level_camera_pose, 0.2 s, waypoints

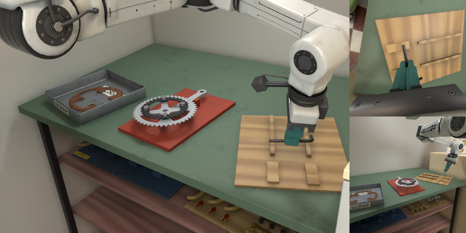R 212 469 717, -6 95 30, 17 -29 94, 5. Base. Camera 575, -4 48 87, 100 9 0
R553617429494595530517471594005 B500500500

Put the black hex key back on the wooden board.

R553627430501591542527460587000
